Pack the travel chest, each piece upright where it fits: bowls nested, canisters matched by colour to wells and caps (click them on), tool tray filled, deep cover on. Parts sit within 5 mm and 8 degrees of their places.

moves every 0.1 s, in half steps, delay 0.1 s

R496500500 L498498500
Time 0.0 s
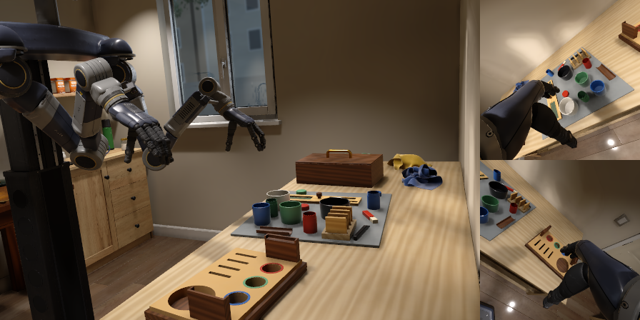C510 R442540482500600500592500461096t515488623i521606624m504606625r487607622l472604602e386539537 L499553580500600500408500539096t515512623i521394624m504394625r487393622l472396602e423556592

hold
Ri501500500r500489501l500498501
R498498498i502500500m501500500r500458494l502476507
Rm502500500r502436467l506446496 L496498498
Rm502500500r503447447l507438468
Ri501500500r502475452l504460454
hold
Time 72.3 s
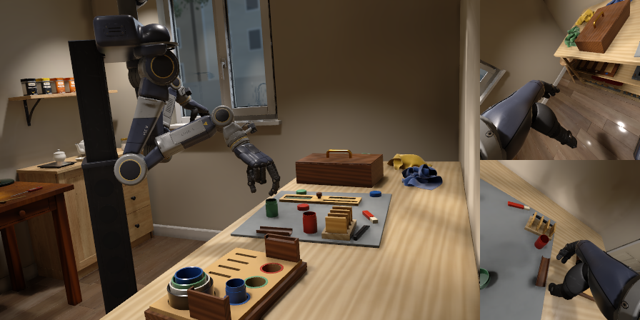C510 R511577531500600499578499437053t515513624i524581625m507581626r490540566l478539560e419555532 L454545689500600500416500446096t515512623i521394624m504394625r487393622l472396602e413559644

R519520601
R517526597502496500500
R514532581
R511534561
R504530536
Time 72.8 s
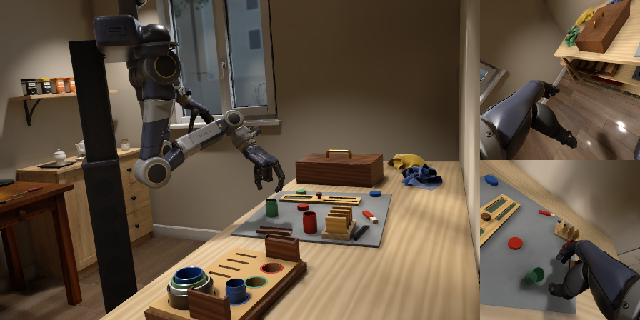C510 R517584558501600499580499440053t515513624i524581625m507581626r490540566l478539560e432558535 L454545689500600500416500446096t515512623i521394624m504394625r487393622l472396602e413559644

R499524514
R498512504502498500500
hold
R500500498
hold
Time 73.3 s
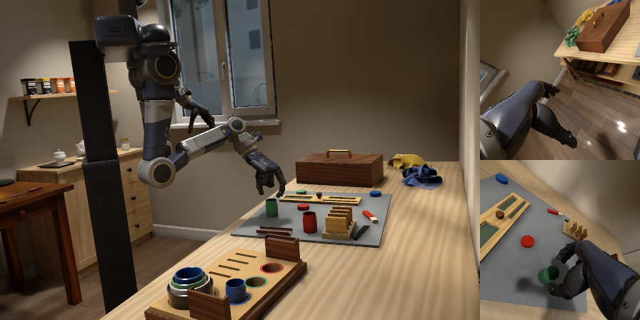C510 R518589564500600500581500441053t515513624i524581625m507581626r490540566l478539560e434559535 L454545689500600500416500446096t515512623i521394624m504394625r487393622l472396602e413559644

R498502498
R498508498
R498518498498500502500
R500526498
R500528498t500504500i500496500m500496500
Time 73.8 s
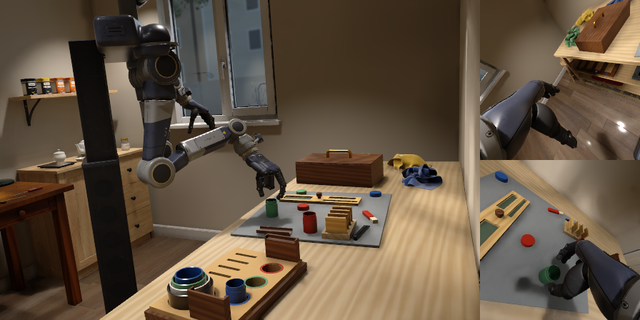C510 R518591563500600500580500441053t515513624i524581625m507581626r490540566l478539560e433559535 L454545689500600500416500446096t515512623i521394624m504394625r487393622l472396602e413559644

R498524498t501506500i500497500m500497499r500500499l500500499
R498518498t500504500i500496500m500496500r500499500
R498510500t500504500i500495500m500495500r500500501
Rt500504500i500495500r500500501l501500500
R498502500i500495500m500495500
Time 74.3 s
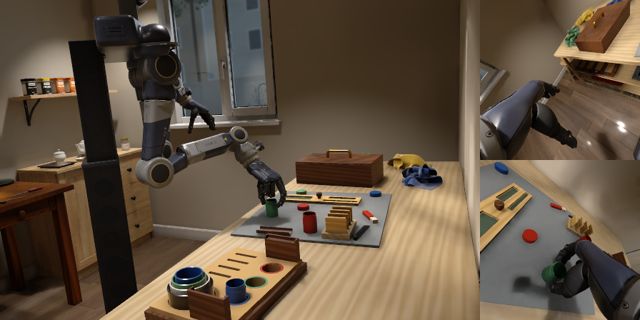C510 R518597563499600499581500441044t515518624i524577625m506576625r490540566l478539559e433558535 L454545689500600500416500446096t515512623i521394624m504394625r487393622l472396602e413559644

Rt500504500i500495500m500495500
Rt500504500i500495500m500495500
Rt500499500i500495500m500499500
Rt500504499i500498499m500498499r500500499
Rt501513498i499496499m500495498r500500497l500501498
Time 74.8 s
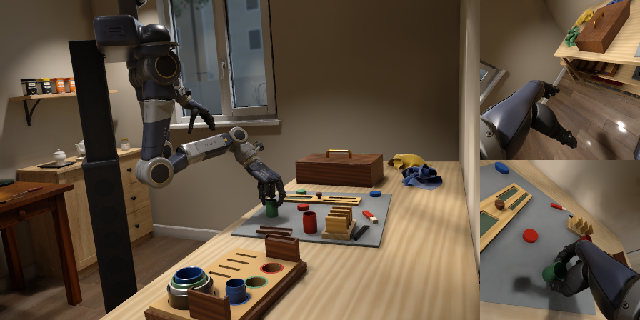C510 R518598563499600499581500441035t515520625i524570626m506571626r490540567l479539559e432558535 L454545689500600500416500446096t515512623i521394624m504394625r487393622l472396602e413559644

R498496498t502521495i499493498m499491497l500500497
R498482492t502521495i499492498m499491497r500500497l501500497
R497468482500500498500t501520495i499490498m499489497r500500497l501500498
R492458460i499489498r500500497l501501498
R487456433498500498500r500500497l500500498
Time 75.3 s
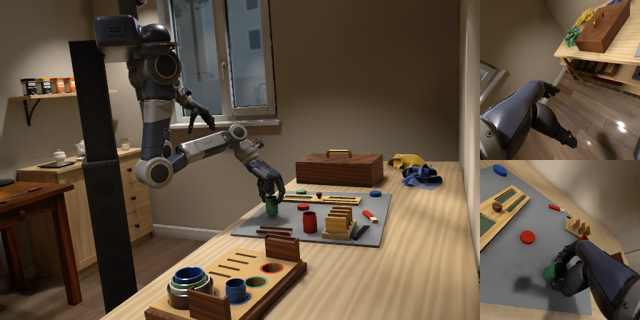C510 R518594561500600499581500441032t515523624i524570625m506571625r490540563l479539556e432558534 L454545689500600500416500446096t515512623i521394624m504394625r487393622l472396602e413559644

R484458415498500496500r500500497l500500498
R483462407496498496500
R483466403496498496500t501520495r500501497l500501498
R483470401496500496500e451482486
R483472401496500494500
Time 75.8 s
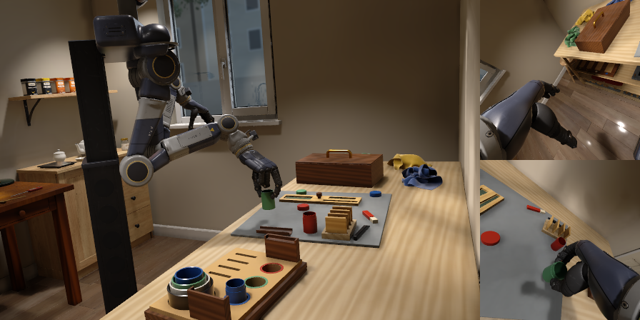C510 R514583539503600497581496442032t515523624i524569626m506570625r490540559l479540553e419555531 L454545689500600500416500446096t515512623i521394624m504394625r487393622l472396602e413559644

R483476401496498494500r500501498l500501499
R481478399496498494500
R481480399494498494500
R481482399494500494500r499502499l500501499
R481486399496500494500
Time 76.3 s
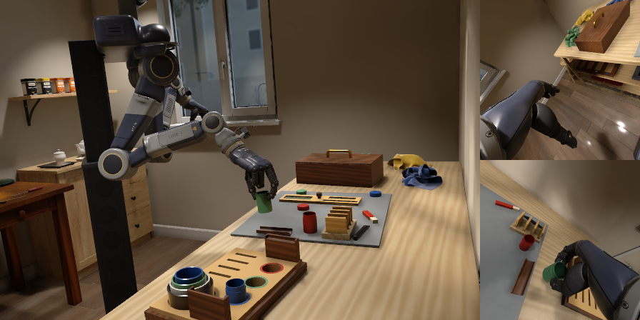C510 R510577511508599494582490443032t515523624i524569626m506570626r490541556l478541551e408550531 L454545689500600500416500446096t515512623i521394624m504394625r487393622l472396602e413559644

R481488399496498494500e492496498
R481490399494498494500e499498488
R483492397494500494500e505500484
R481494397496500494500
R481498399496498494500
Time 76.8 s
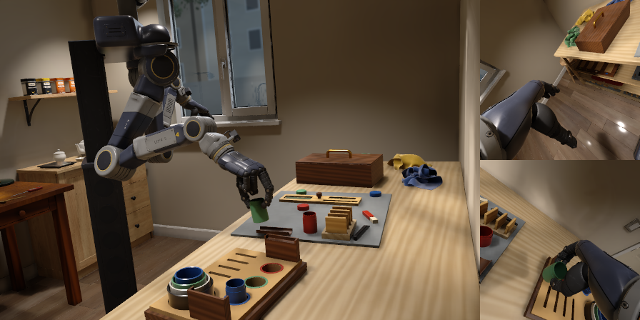C510 R505573482514599490582483445032t515523624i524569626m506570626r490543556l478542551e407549530 L454545689500600500416500446096t515512623i521394624m504394625r487393622l472396602e413560645

R481504397496498496500
R481510397496500496500
R483516401496500494500
R484528413496500496500
R485540429496502498500
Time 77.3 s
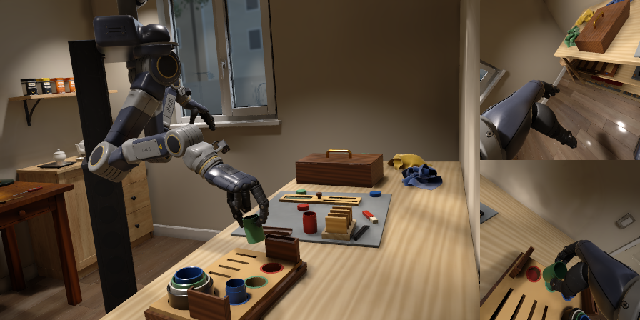C510 R500575454518598488582478447032t515523624i524569626m506570626r490543556l478542551e407545517 L454545689500600500416500446096t515512623i521394624m504394625r487393622l472396602e413560645

R490550457496502498500
R495554484498500498500
R496544498
R498528502
R498514502
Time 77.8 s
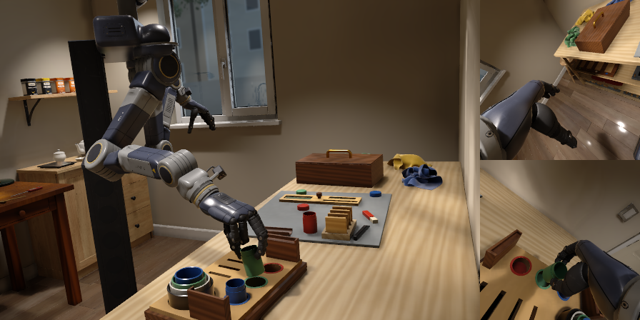C510 R499588443520597486581476447032t515523624i524569626m506570626r490543556l478542551e408544513 L454545689500600500416500446096t515512623i521394624m504394625r487393622l472396602e413560645

hold
hold
hold
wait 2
R500498504
hold
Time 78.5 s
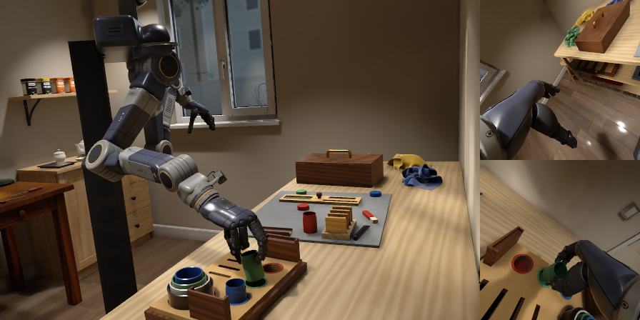C510 R499590443520597486581476447032t515523624i524569626m506570626r490543556l478542551e408544513 L454545689500600500416500446096t515512623i521394624m504394625r487393622l472396602e413560644

hold
hold
R498502500
R498508500500500498500
R498510502
R496508502
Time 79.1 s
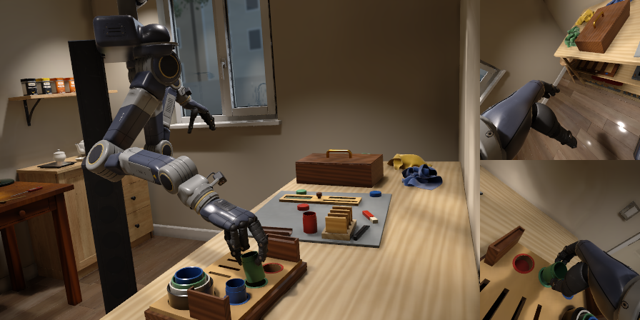C510 R499591443521597486581475447032t515523624i524569626m506570626r490543556l478542551e408544514 L454545689500600500416500446096t515512623i521394624m504394625r487393622l472396602e413560644

R496506502
R496504502
R500504502504500504500
R504506498509500512500
R506506494511500519500
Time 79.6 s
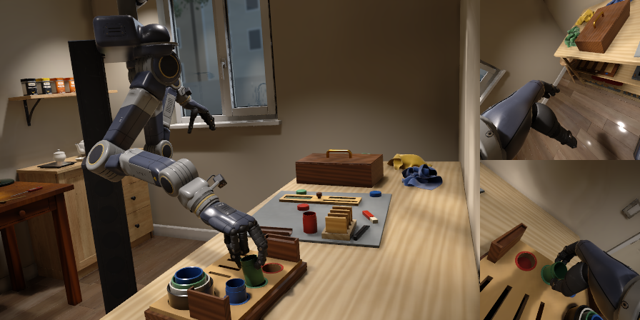C510 R498593444518598489582479446032t515523624i524569626m506570626r490543556l478542551e408545514 L454545689500600500416500446096t515512623i521394624m504394625r487393622l472396602e413560645

R508506492511500519500
R508504494511500519500
R506506496507500514500
R504506498506500508500
R502508498504500506500
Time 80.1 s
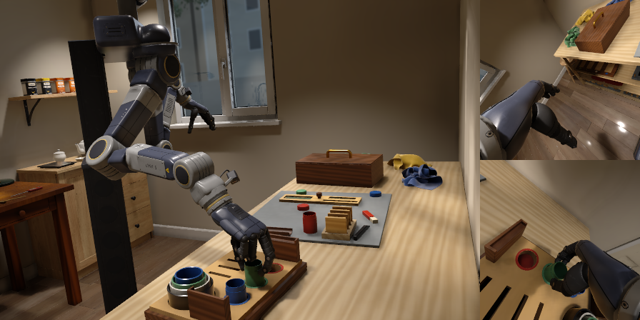C510 R500595442502600498584497445032t515523624i524569626m506570626r490543556l478542551e413541502 L454545689500600500416500446096t515512623i521394624m504394625r487393622l472396602e413560644

R502508500
R498510500
R498510502
hold
hold
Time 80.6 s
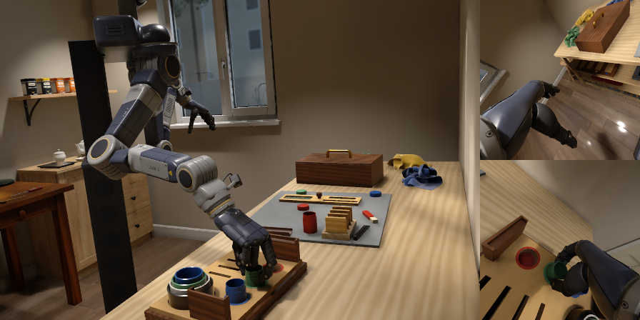C510 R500598442500600499584499445032t515523624i524569626m506570625r490543556l478542551e415540500 L454545689500600500416500446096t515512623i521394624m504394625r487393622l472396602e413560645

Rt500512497i499494498m501494498
Rt500502500i500499500m500499500
Rt500499500i500501500m500501500
Rt500498500i500503500m499503500
Rt500497500i500504500m500504500
Rt500494500i500507500m500506500r500499501l500499501
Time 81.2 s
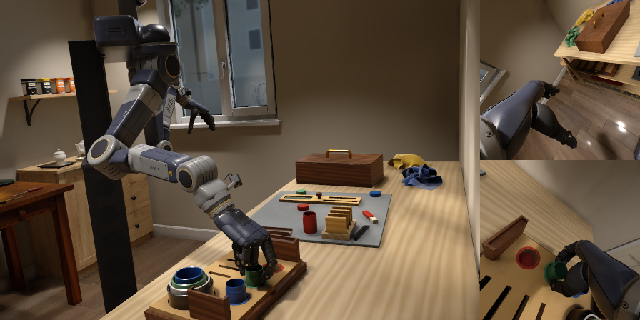C510 R500598442500600499584499445037t515520624i524572625m506573626r490543556l478542551e415540501 L454545689500600500416500446096t515512623i521394624m504394625r487393622l472396602e413560644

R500500500t500494500i500507500m500507500r500499502
Rm500505500r500498506l501498505
Rr500499504l501499503
Rl501499506
R498494500r500498503
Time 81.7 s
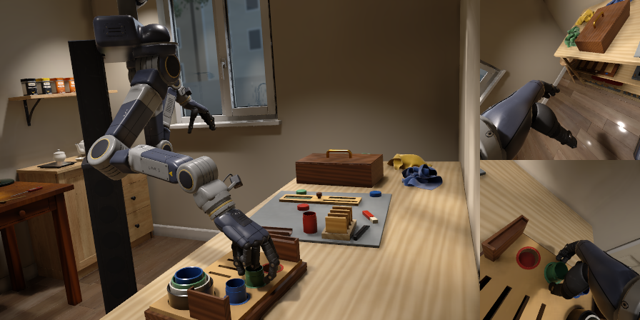C510 R500598442500600499584499445050t514514624i524579625m506580626r490541561l478540555e415540500 L454545689500600500416500446096t515512623i521394624m504394625r487393622l472396602e413560645

R498482500m501500500r500498504l500499504
R498466500l500500502
R498448502r500500502
R498440500r500501501l501500501
R498442500r500501501
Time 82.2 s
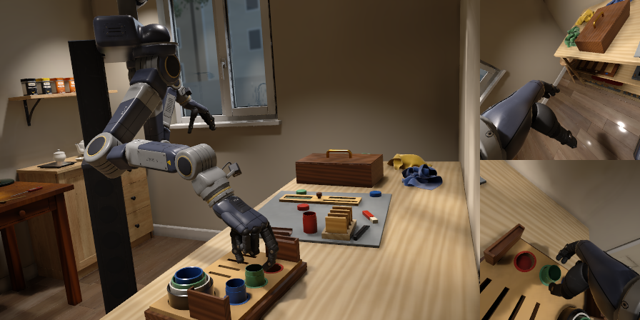C510 R500589442500600499584499445051t514514624i524579625m507580626r490539565l478539559e413538499 L454545689500600500416500446096t515512623i521394624m504394625r487393622l472396602e413560645

R498450502r500501501
R498466502
R498480500
R500490500
hold
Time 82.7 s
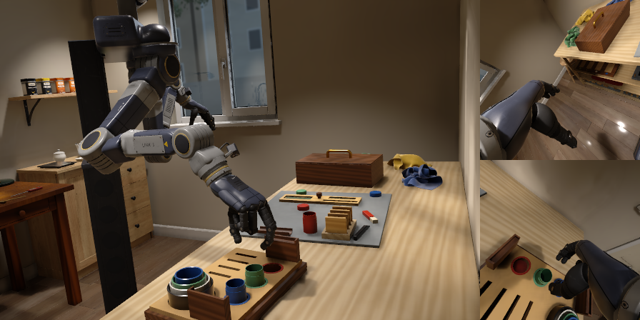C510 R500580442500600499584499445051t514514624i524579625m507580626r490540566l479539560e412535496 L454545689500600500416500446096t515512623i521394624m504394625r487393622l472396602e413560645

hold
hold
B505503500
B515511500
B527519500
B537526500
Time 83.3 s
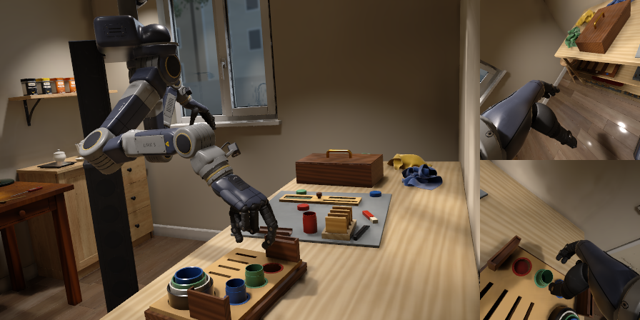C510 R502580443501600500584499445051t514514624i524579625m507580626r490540566l479539560e414535499 L455544690500600501416501446096t515512623i521394624m504394625r487393622l472396602e415560647

B544530500
B547532500
B546532501
B541529501
B533523500
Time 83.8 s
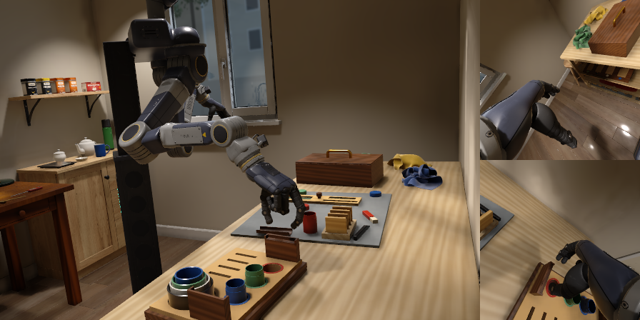C510 R520579468500600499584499445051t514514624i524579625m507580626r490540566l479539560e431535522 L474545715500600500416500446096t515512623i521394624m504394625r487393622l472396602e432560670

B523516500
B511508500
hold
hold
hold
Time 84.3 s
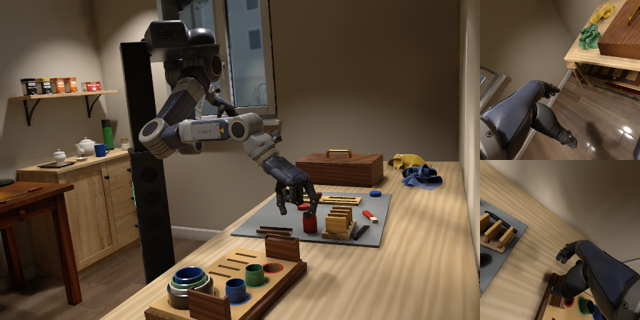C510 R528579479500600499584499445051t514514624i524579625m507580626r490540566l479539560e439535533 L481545726500600500416500446096t515512623i521394624m504394625r487393622l472396602e440560681

hold
hold
hold
hold
hold
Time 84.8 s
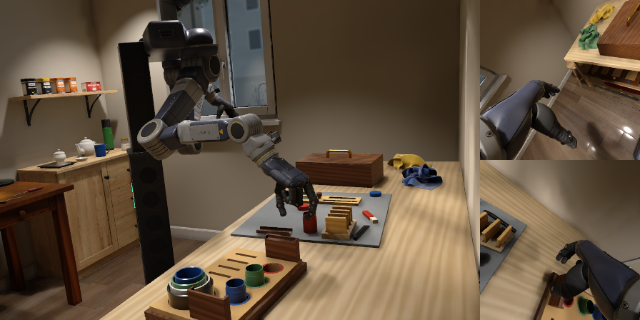C510 R528580478500600499584499445051t514514624i524579625m507580626r490540566l479539560e439535532 L481545725500600500416500446096t515512623i521394624m504394625r487393622l472396602e440560681

R503500514500502500500
R510500537500506500500t501498500i500502500m500502500
R519502561500514500500
R524504579500522500500
R530506590500530500500
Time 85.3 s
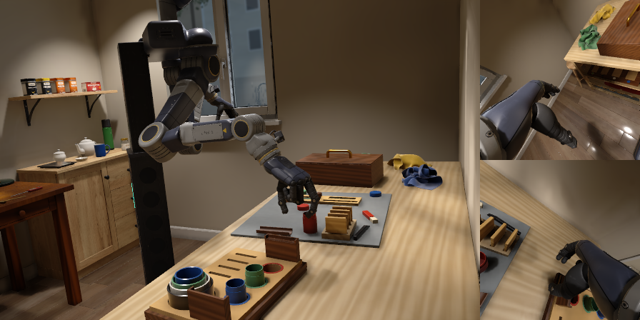C510 R530580486500600499581500441053t515513624i524580625m507581626r490540566l479539560e439538536 L481545725500600500416500446096t515512623i521394624m504394625r487393622l472396602e440560681

R531508594500534500500
R531512596502536500500
R530516592502534500500
R524520579500526500500
R519524563500520502500
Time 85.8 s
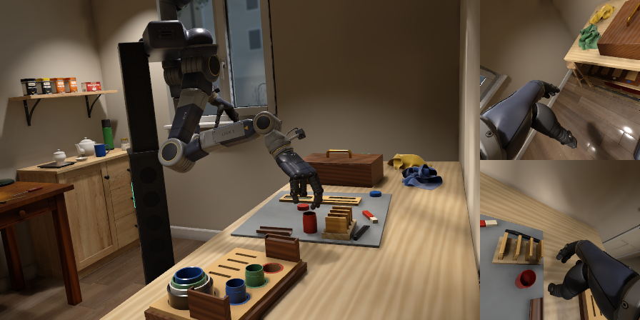C510 R539583511501600500558500419054t515512624i524581625m507582626r490540566l479539560e449552552 L481545725500600500416500446096t515512623i521394624m504394625r487393622l472396602e440560681

R510524539500512502500
R505522518500506500500
R500512506
R498504502
hold
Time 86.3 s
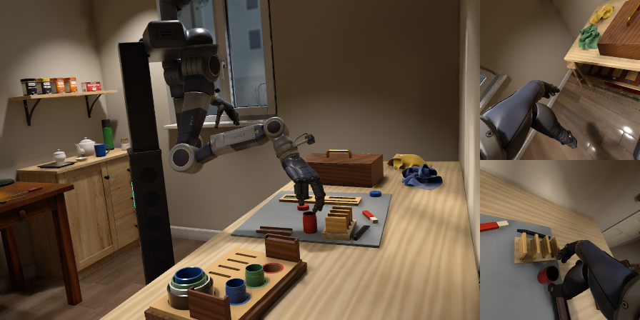C510 R542589521500600500549500413054t515512624i524581625m507582626r490540566l479539560e453555560 L481545725500600500416500446096t515512623i521394624m504394625r487393622l472396602e440560681

hold
hold
hold
R496500498
hold
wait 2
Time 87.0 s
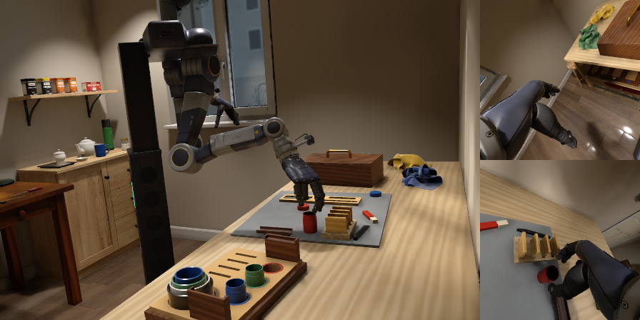C510 R542589521500600500549500413054t515512624i524581625m507582626r490540566l479539560e453555560 L481545725500600500416500446096t515512623i521394624m504394625r487393622l472396602e440560681

R500508500
R500518502
R498524502
R498528502500498502500t500505500i500496500m500495500
R498524500t500506500i500498500m500497499l500500499
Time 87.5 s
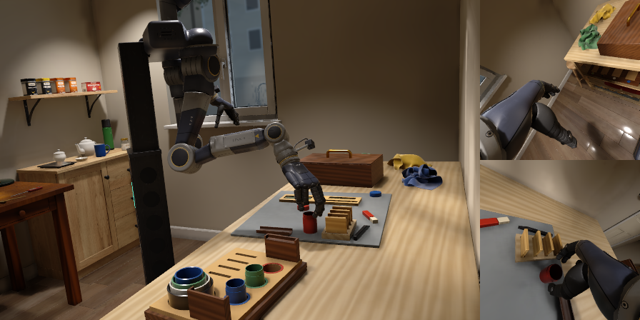C510 R542594521500600500549500413054t515512624i524581625m507582626r490540566l479539560e452555560 L481545725500600500416500446096t515512623i521394624m504394625r487393622l472396602e440560681

R498518500500500500500t500504500i500497500m500497500l500500499
R498510500t500504500i500495500m500495500l500499500
Rt500504500l500500501
R498500500i500495500m500495500
R498502500t499504500i500495500m500494500
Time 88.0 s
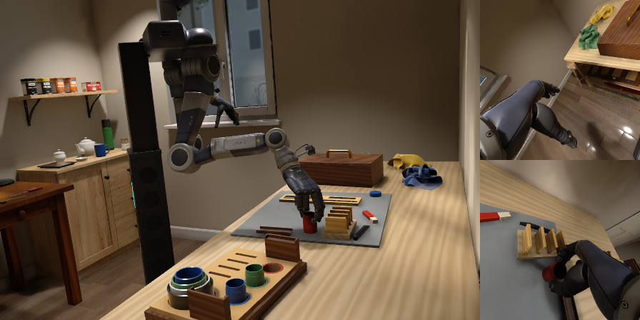C510 R542597521500600500550500413040t516519624i524574626m507574626r490540566l479539560e452555560 L481545725500600500416500446096t515512623i521394624m504394625r487393622l472396602e440560681

Rt499504500i500495500m500495500
Rt500504500i500494500m500494500l500500499
Rt500504499i500498499m500498499
Rt501512498i499495499m499495498r500500498l501500498
R498496498t502520495i499493498m499492497r500500497l501500497
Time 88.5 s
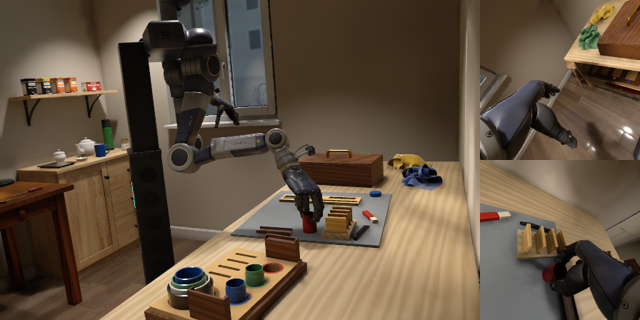C510 R542598521500600500550500413035t515520625i524570625m507570626r490540566l478539559e452555560 L481545725500600500416500446096t515512623i521394624m504394625r487393622l472396602e440560681

R496482494t502521495i499491498m499491497
R493466488498498498500t502521495i499489498m500489497r500500497l501500497e494496490
R481452469496496498500r500500497e483488477
R469442446496496498500t501520495l501500498e475484471
R459442430494494496500r500500497l500500498e466478468
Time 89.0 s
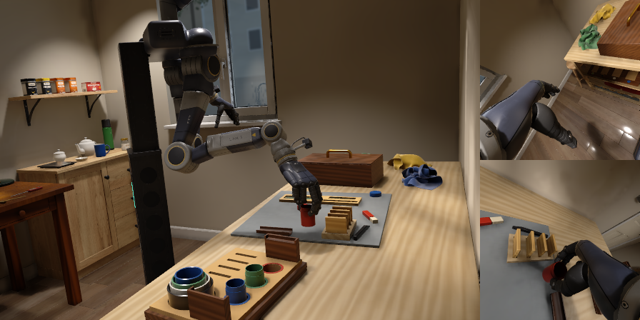C510 R540589516501600498551498414032t515523624i524570626m506570626r490540561l479539555e450554558 L481545725500600500416500446096t515512623i521394624m504394625r487393622l472396602e440559681

R454446420492492494500e456472466
R450452413492492494500r500501497l500500498
R450458413490490494500
R450464411490490494500
R448470409490490494500r500501498l500501499
